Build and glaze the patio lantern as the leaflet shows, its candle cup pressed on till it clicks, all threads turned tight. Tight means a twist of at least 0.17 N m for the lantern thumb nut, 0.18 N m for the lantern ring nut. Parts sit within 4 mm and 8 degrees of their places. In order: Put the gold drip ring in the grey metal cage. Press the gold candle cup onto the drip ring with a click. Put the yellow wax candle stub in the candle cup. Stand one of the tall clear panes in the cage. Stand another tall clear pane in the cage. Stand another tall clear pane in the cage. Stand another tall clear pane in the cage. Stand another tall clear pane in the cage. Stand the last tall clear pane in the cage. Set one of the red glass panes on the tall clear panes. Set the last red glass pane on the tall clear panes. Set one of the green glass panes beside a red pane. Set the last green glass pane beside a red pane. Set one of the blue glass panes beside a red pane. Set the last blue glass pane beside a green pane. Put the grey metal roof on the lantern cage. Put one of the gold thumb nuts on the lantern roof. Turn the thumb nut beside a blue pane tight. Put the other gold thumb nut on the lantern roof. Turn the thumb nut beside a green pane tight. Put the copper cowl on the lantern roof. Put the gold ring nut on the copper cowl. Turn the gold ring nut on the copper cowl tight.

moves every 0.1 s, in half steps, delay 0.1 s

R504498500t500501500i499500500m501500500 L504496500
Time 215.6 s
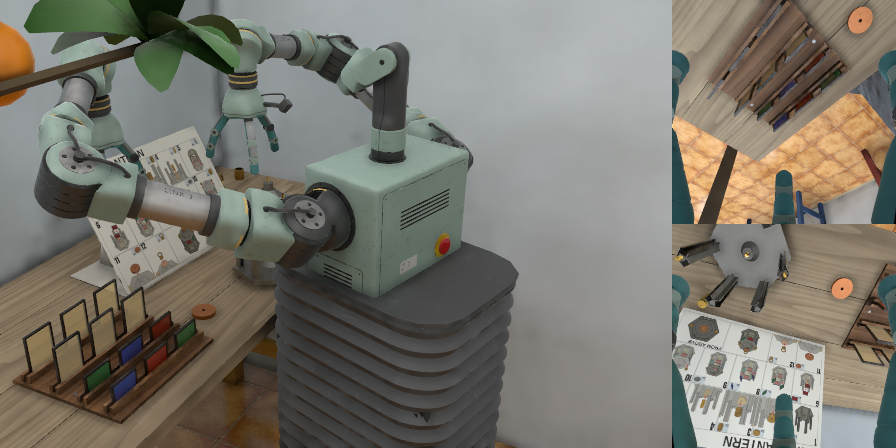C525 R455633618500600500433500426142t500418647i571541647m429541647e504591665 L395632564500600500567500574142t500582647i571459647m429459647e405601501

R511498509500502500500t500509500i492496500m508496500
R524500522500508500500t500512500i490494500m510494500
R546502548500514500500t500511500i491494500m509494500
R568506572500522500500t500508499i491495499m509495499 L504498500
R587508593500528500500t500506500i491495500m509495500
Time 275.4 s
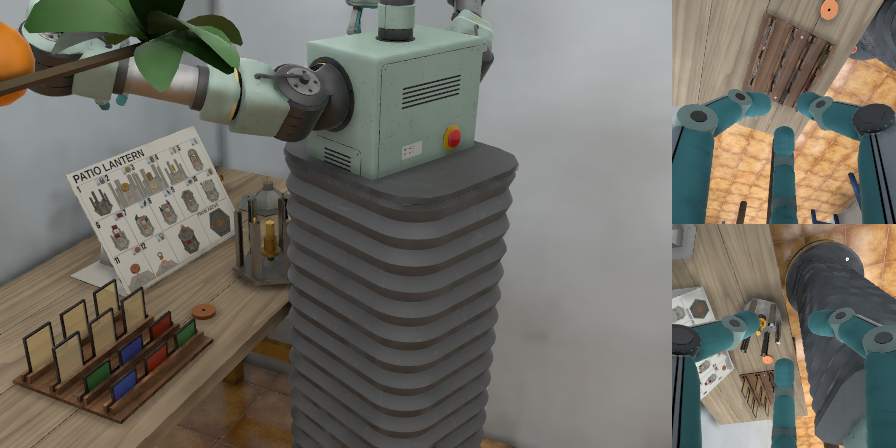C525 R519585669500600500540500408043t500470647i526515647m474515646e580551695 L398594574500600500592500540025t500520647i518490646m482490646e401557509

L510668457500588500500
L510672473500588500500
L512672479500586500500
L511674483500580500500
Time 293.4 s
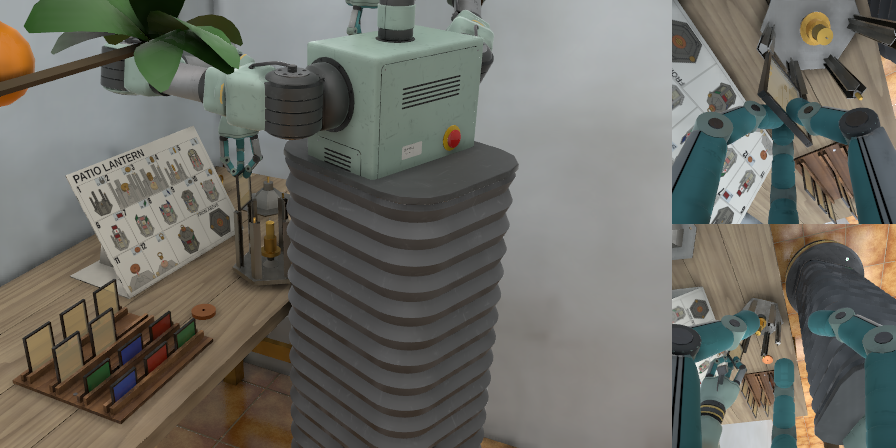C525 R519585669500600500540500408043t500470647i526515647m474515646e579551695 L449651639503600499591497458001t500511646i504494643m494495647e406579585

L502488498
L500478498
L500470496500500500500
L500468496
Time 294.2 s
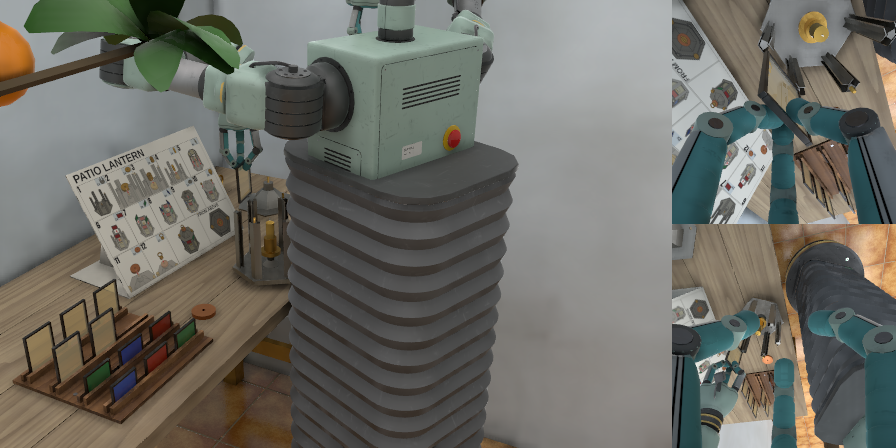C525 R519585670500600500540500408043t500470647i526515647m474515646e580551695 L449646639503600499591497458001t500511646i504494643m494495647e406576584

hold
L498506496502504500500
L496512496502508502500
L497514494
hold
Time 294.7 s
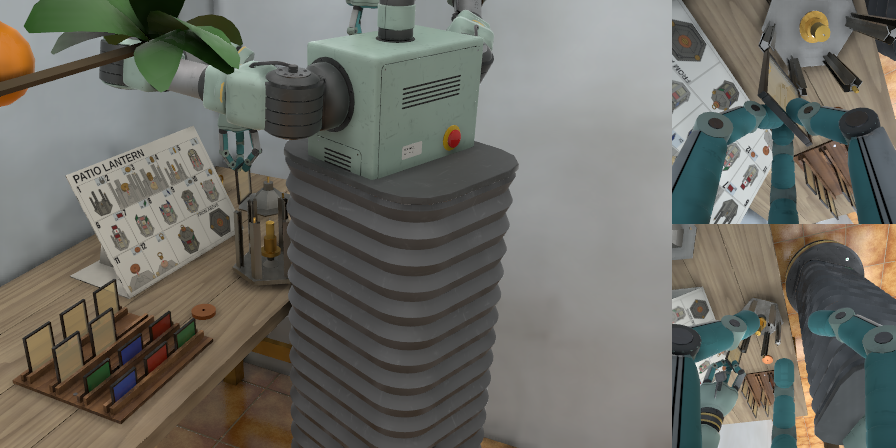C525 R519585670500600500540500408043t500470647i526515647m474515646e580551695 L449648640502600499590498456001t500511646i504494643m494495647e406576584

hold
hold
L500498496502500500500
hold
hold
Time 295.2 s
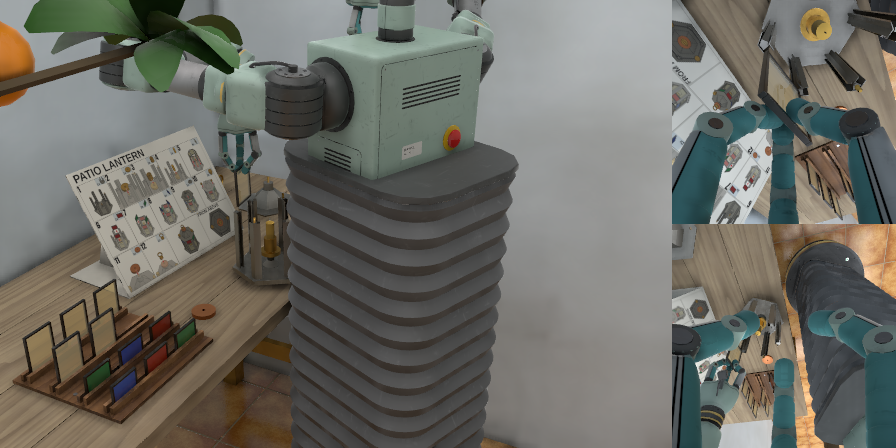C525 R519585670500600500540500408043t500470647i526515647m474515646e580551695 L448649639502600500589498454001t500511646i504494643m494495647e406576584

hold
L500498498
L500502498
L500508498
L500512496
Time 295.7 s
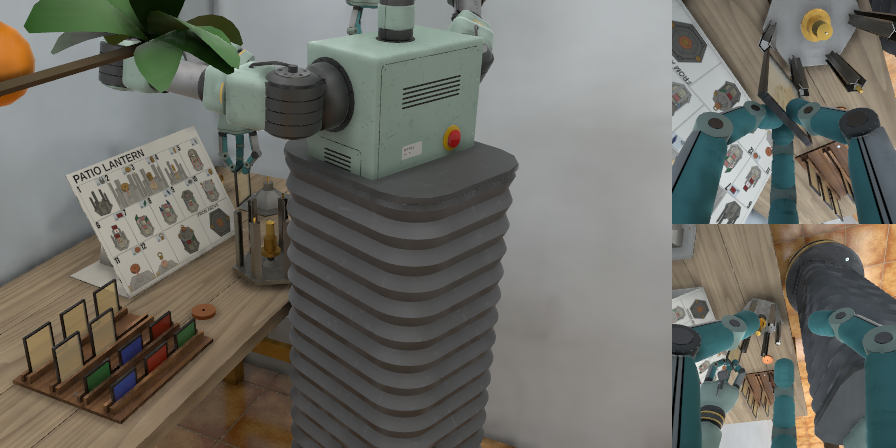C525 R519585670500600500540500408043t500470647i526515647m474515646e580551695 L448649639502600500589499455001t500511646i504494643m494495647e406577584

L500512496
L500510494
L499508492
L498508494498500502500
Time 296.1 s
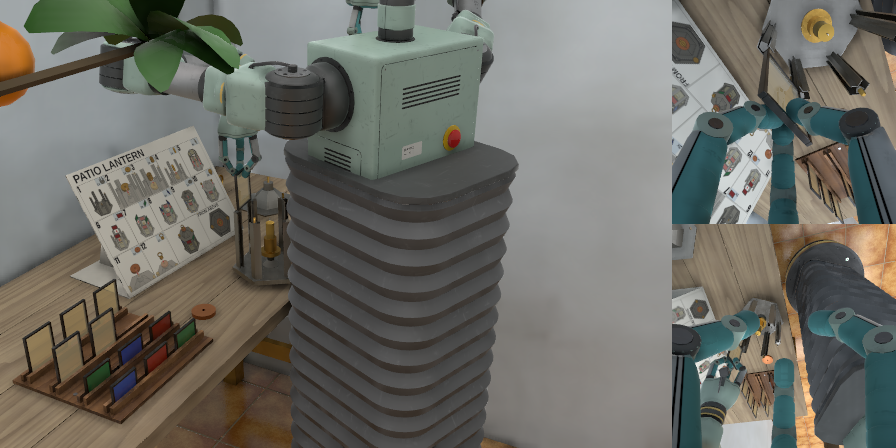C525 R519585670500600500540500408043t500470647i526515647m474515646e580551695 L448651639502600500589499454001t500511646i504494643m494495647e406578584

L500508498496500502500
L502508502494500503500
L504510504492500503500t499477486m519514486
L505510506492500503500
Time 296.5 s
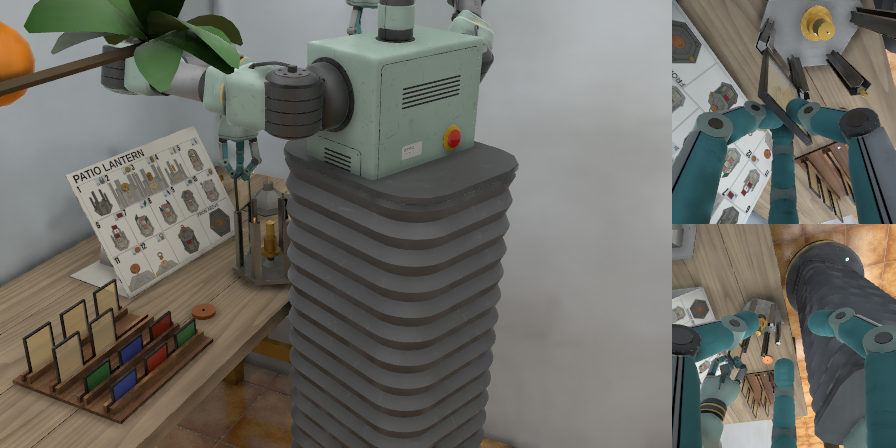C525 R519585670500600500540500408043t500470647i526515647m474515646e580551695 L448653639501600498589498455001t500511646i504494643m494495647e406579585

L503508506492500503500
hold
hold
hold
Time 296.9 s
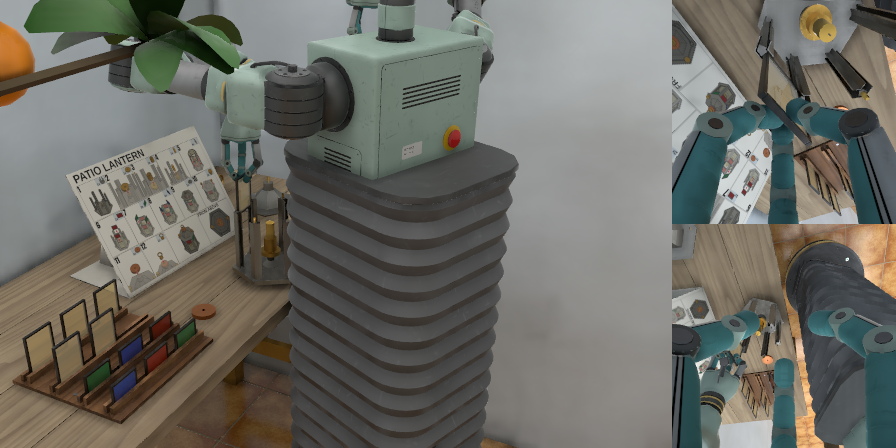C525 R519585670500600500540500408043t500470647i526515647m474515646e580551695 L449654640499600494589498455001t500511646i504494643m494495647e409579589

L500498496
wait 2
L500518496
L500538496
L500556496502500498500
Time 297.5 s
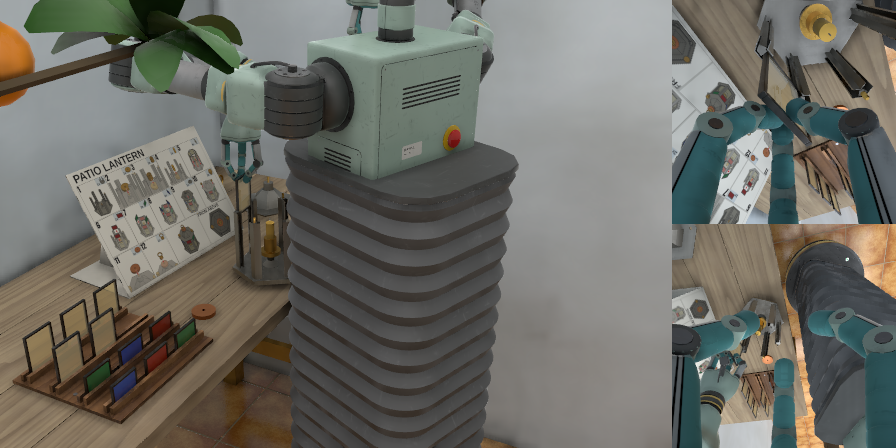C525 R519585670500600500540500408043t500470647i526515647m474515646e580551695 L449655640499600494589498455001t500511646i504494643m494495647e409579589

L500560496506500497500
L498558496508500497500t499478486
L498558496510498497500t499478486
L498564496508498497500t499478486
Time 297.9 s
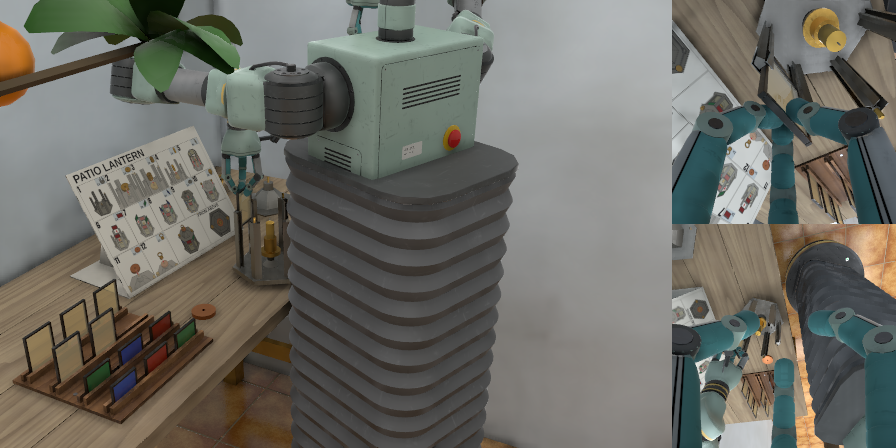C525 R519585670500600500540500408043t500470647i526515647m474515646e580551695 L449664640500600495589498454001t500511646i504494643m494495647e409586588

L500574496t499478486m519513486
L500588496t499478486
L500592496t499477486
L502580498t499477486
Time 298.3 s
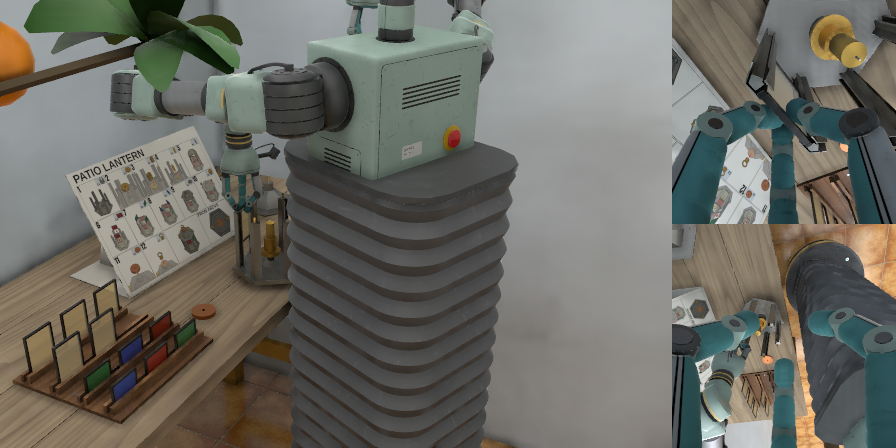C525 R519585670500600500540500408043t500470647i526515647m474515646e580551695 L449675640502600499589498455001t500511646i504494643m494495647e409594587

L500558498t499483490i487510490m515510490
L500532496t500494497i495504497m505504497
L500514496t500501500i501500500m499500500
Lt500502500i502499500m498499500
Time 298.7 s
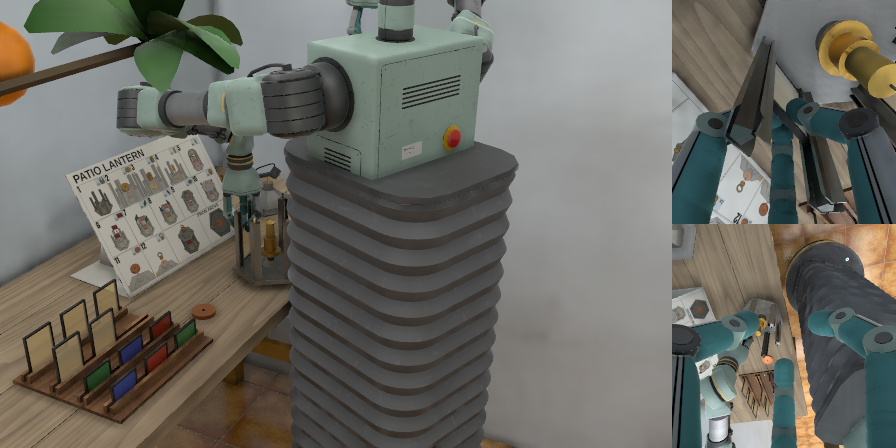C525 R519585670500600500540500408043t500470647i526515647m474515646e580551695 L449686640502600499589498455002t500511646i504494643m494495647e410601587

Lt500503500i503499500m497499500
Lt500504499i504498500m497498499
Lt500505500i507499502m493497500
L500498498t500503500i508499502
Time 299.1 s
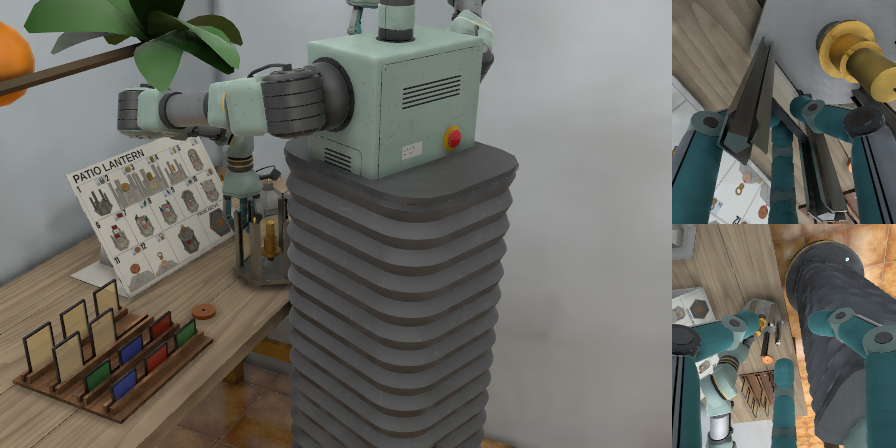C525 R519585670500600500540500408043t500470647i526515647m474515646e580551695 L449687640502600499589498455008t500515646i507492643m491493647e410601587

Li505500503m495499500
L500494498i503500502
L500474496e496492498
L500448496t500503500i504499500m497498500e492476497
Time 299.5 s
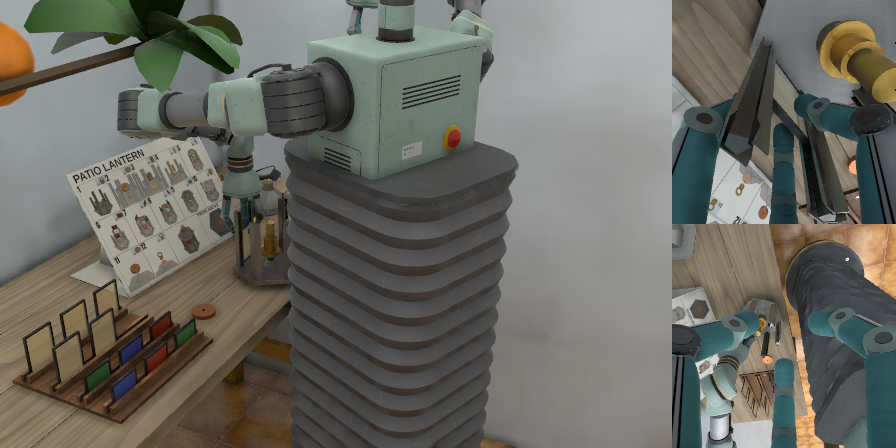C525 R519585670500600500540500408043t500470647i526515647m474515646e580551695 L449687640502600499589498455018t500518646i514491646m485491647e410601587

L500416496
L495396492502500502500i503499500m498499500
L471400465
L443418435
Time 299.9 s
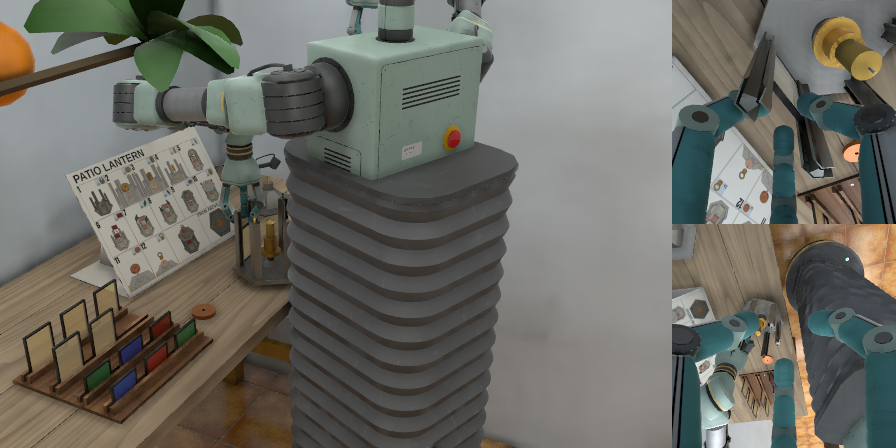C525 R519585670500600500540500408043t500470647i526515647m474515646e580551695 L449677640501600499589498455024t500520646i517490646m483490647e409596586

L412442400500500502500
L391458381
L382468370
L378476368500498500500
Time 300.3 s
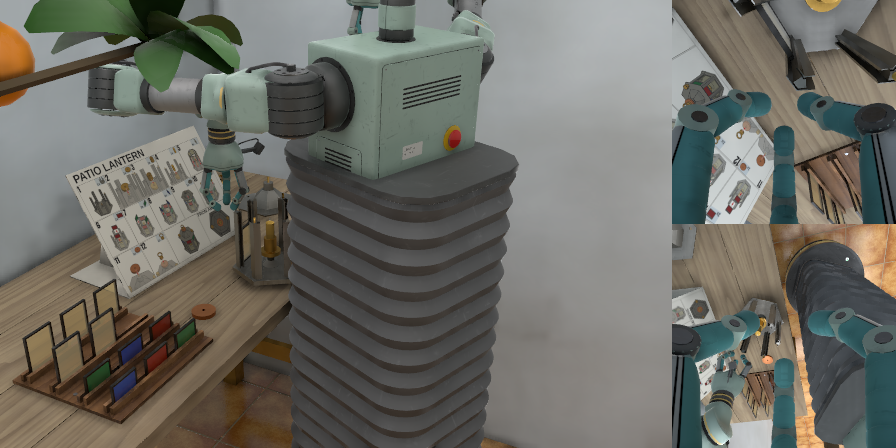C525 R519585670500600500540500408043t500470647i526515647m474515646e580551695 L438666629500600500589500455025t500521646i517490646m483490647e400586572

L381488366
L381500366
L381512366
L380524368
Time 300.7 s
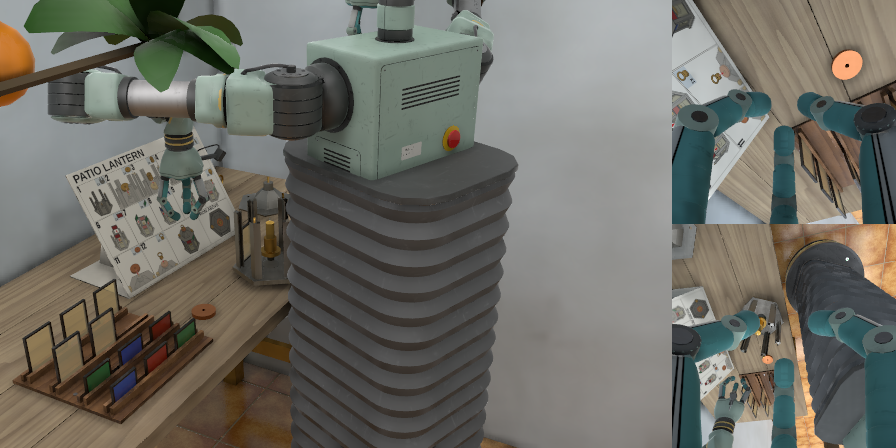C525 R519585669500600500540500408043t500470647i526515647m474515646e580551695 L421664611500600500590500456025t500521646i517490646m483490647e394582546

L382536370
L384544372500498500500
L388548374
L395548385
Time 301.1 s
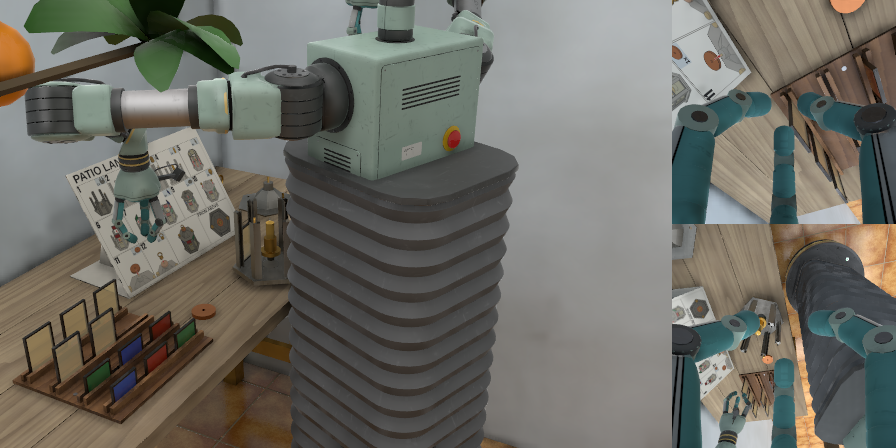C525 R519585669500600500540500408043t500470647i526515647m474515646e580551695 L400669589501600500590500456025t500521646i517490646m483490647e394583523

L419546411
L449544440
L475532468
hold
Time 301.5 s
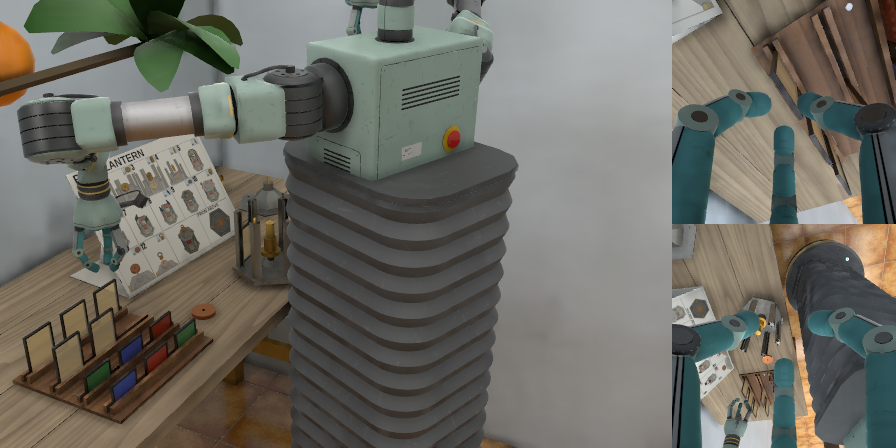C525 R519585669500600500540500408043t500470647i526515647m474515646e580551695 L386676574501600500590499457025t500521646i517490646m483490647e397586511

hold
hold
hold
hold
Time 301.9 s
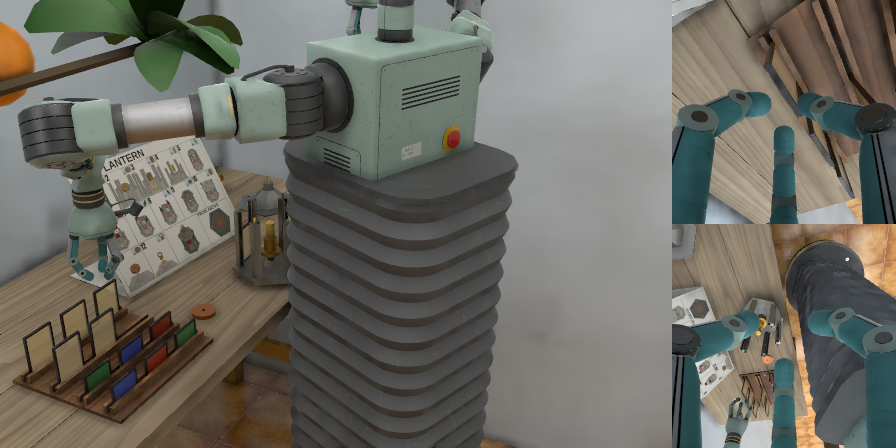C525 R519585669500600500540500408043t500470647i526515647m474515646e579551695 L384679572500600500590500457025t500521646i517490646m483490647e397587511

hold
hold
L504496502
hold
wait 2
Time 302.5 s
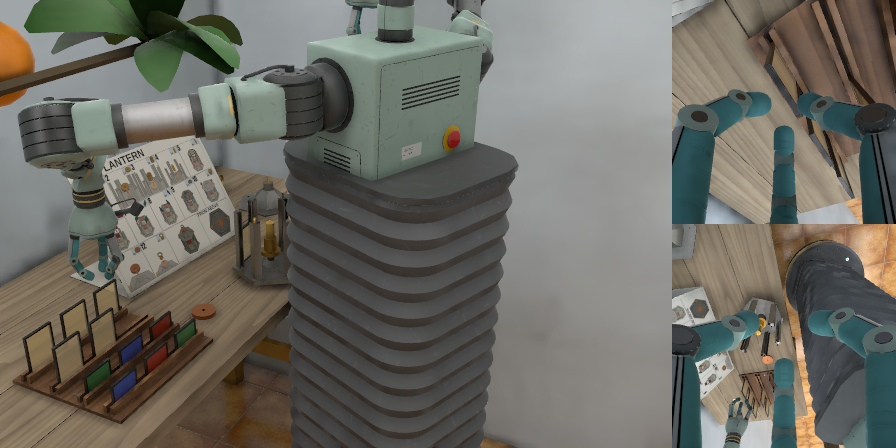C525 R519585669500600500540500408043t500470647i526515647m474515646e579551695 L384679572500600500590500457025t500521646i517490646m483490647e397587511

hold
L504510502
L504524502
L504536502
L502542502t500497500i497502500m504502500
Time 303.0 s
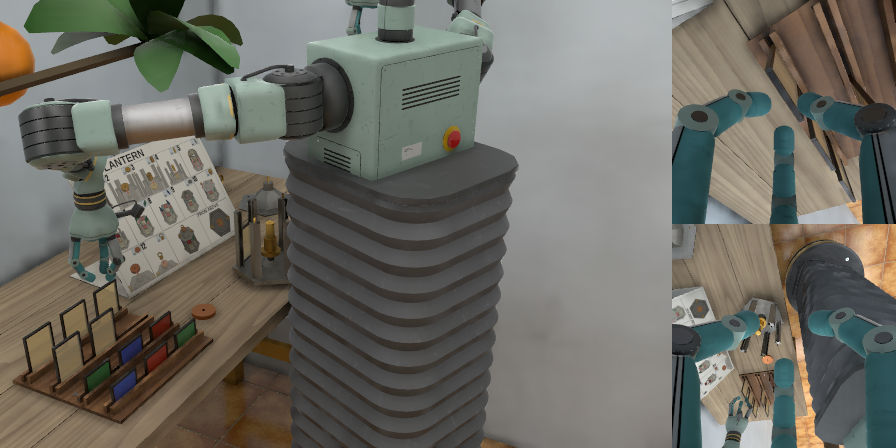C525 R519585669500600500540500408043t500470647i526515647m474515646e580551695 L384681572500600500590500457025t500521646i517490646m483490647e397587511

L502540500t500496500i496502500m505503500
L504536500t500496500i496502500
L504524498t500496500i496502500m505503500
Lt500496500i496502500m505503500
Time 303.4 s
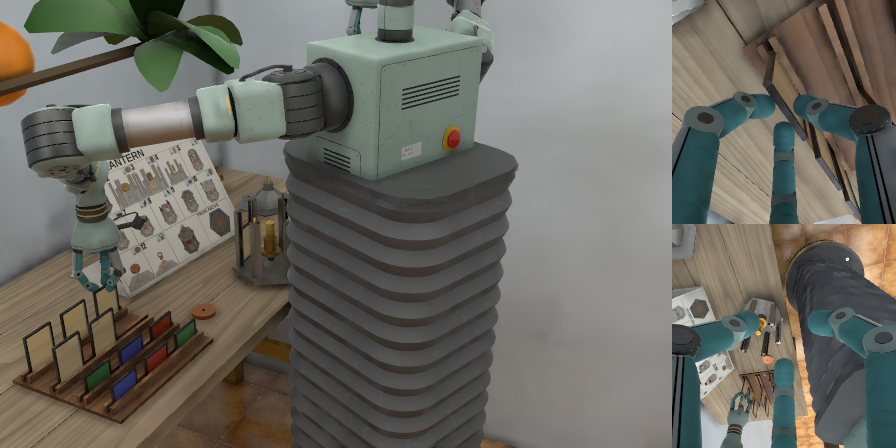C525 R519585669500600500540500408043t500470647i526515647m474515646e580551695 L384688573501600500590500457016t500517646i514492647m487492647e397590514

Lt500496500i496502500m505503500
Lt500496500i496503500m505503499
Lt500501500i496503500m500500499
Li495503500
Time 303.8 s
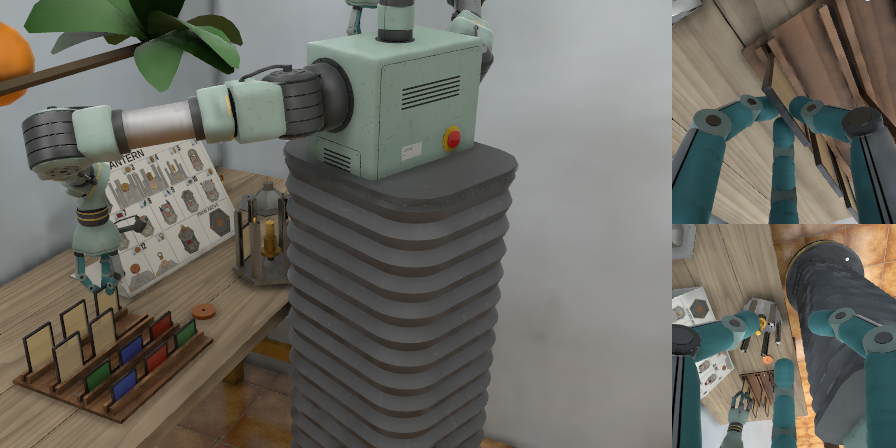C525 R519585669500600500540500408043t500470647i526515647m474515646e580551695 L385689573500600500590500457008t500513647i510494647m491494647e397591514

Li495503500
Lt500499500i496503499m500501500
Lt500491496i490506493m510506495
Lt500483492i481511485m520511487
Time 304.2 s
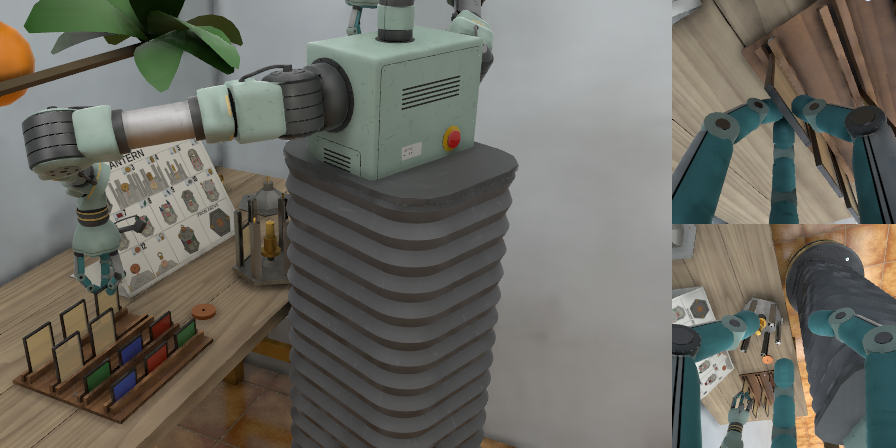C525 R519585669500600500540500408043t500470647i526515647m474515646e580551695 L385689573500600500590500457007t500515647i507496648m490494646e397591514

L502494498t500478488i476515479m525514481
L502476500t500480488
L502454500t500480488m523514482
L504432502500498502500
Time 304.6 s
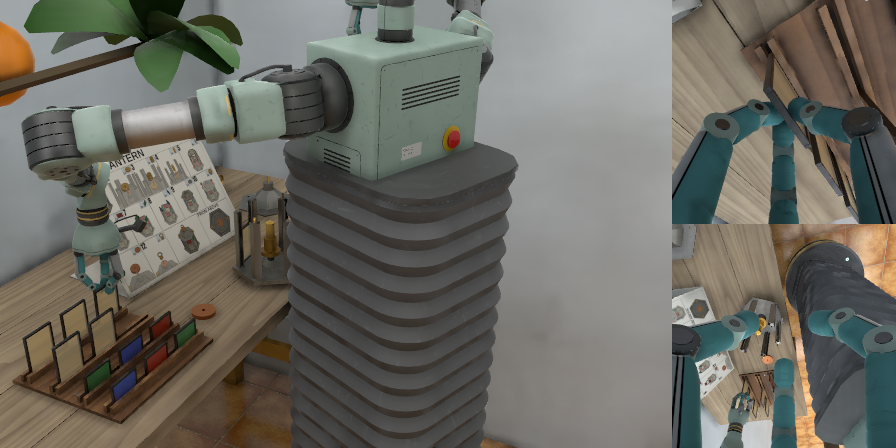C525 R519585669500600500540500408043t500470647i526515647m474515646e580551695 L385688572500600500590500457001t500512646i505496646m494496645e397591514

L511418507500494502500i477515480
L532418527500476500500
L556424553500456500500
L584428579500434500500
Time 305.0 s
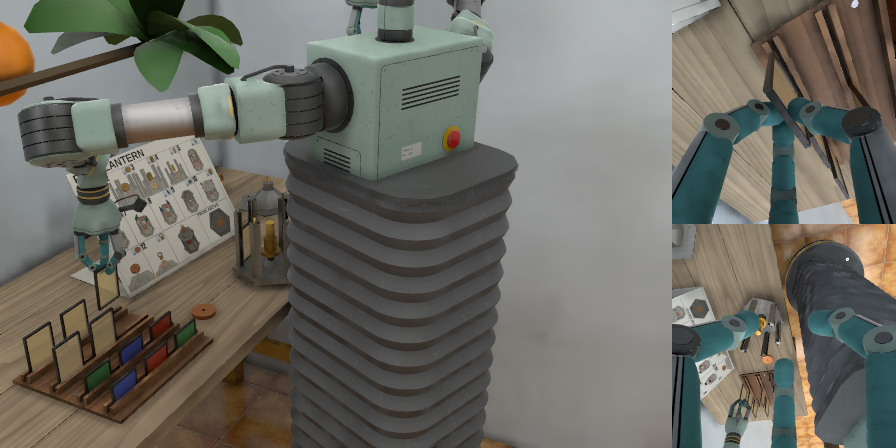C525 R519585669500600500540500408043t500470647i526515647m474515646e580551695 L387676574500600500592500462001t500512646i505496646m494496645e397587511

L600428599498418500500
L612428608498410500500
L615428612500406500500e482488617
L617428612500406500500e486484623
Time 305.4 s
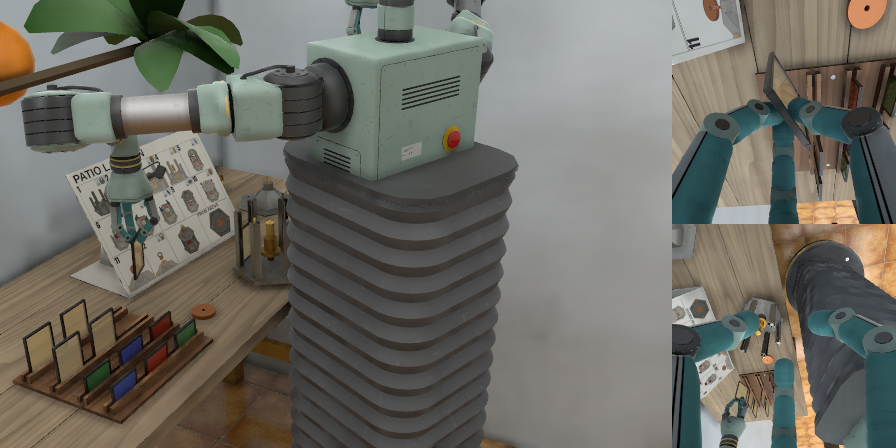C525 R519585669500600500540500408043t500470647i526515647m474515646e579551695 L401666589500600500600500503001t500512646i505496646m494496645e395585521

L619426612502404500500
L619426612500404500500
L619428610500404500500
L617432612500404498500
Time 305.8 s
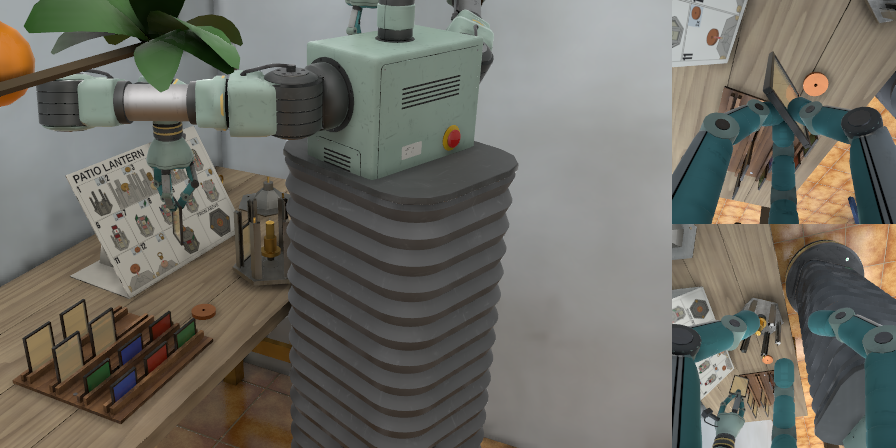C525 R519585669500600500540500408043t500470647i526515647m474515646e580551695 L419655607499600500586501551001t500512646i505496646m494496645e393582540

L619436612502404500500
L621446614502404500500
L625458617504404504500
L625476619505404506500
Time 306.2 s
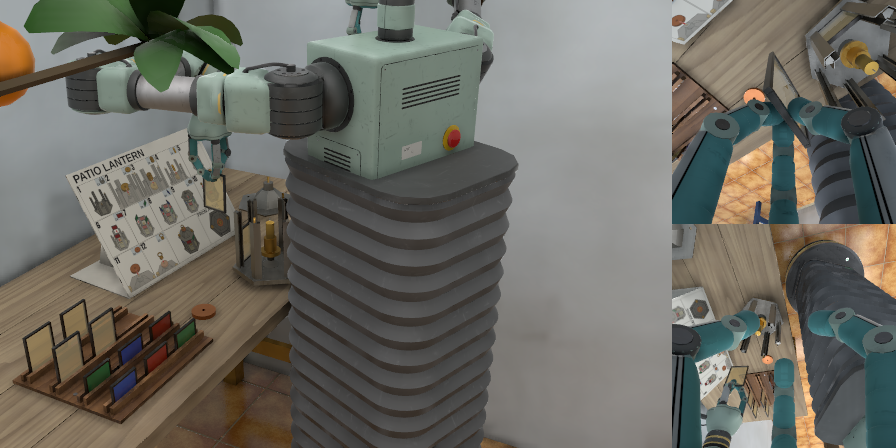C525 R519585670500600500540500408043t500470647i526515647m474515646e580551695 L437646624499600500551500586001t500512646i505496646m494496645e397582564

L625488617507406509500
L618500608507412509500
L603508595507422507500
L573522566506446504500
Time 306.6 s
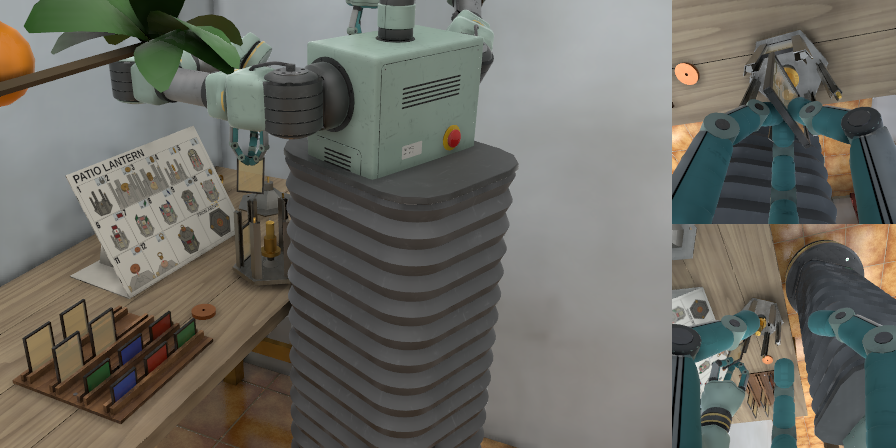C525 R519585670500600500540500408043t500470647i526515647m474515646e580551695 L456644643495600501504499600001t500512646i505496646m494496645e409584589

L543532538504468502500
L519528514
L506518502
hold
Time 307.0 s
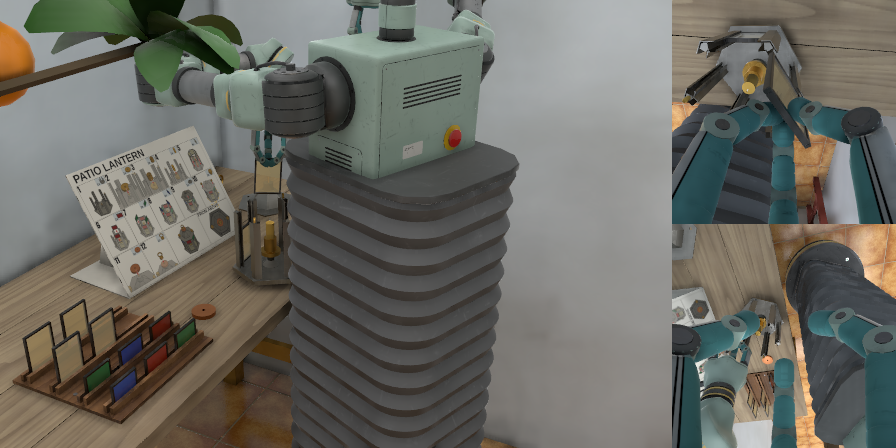C525 R519585670500600500540500408043t500470647i526515647m474515646e579550695 L463649650493600502485497599001t500512646i505496646m494496645e417588599

hold
hold
hold
hold
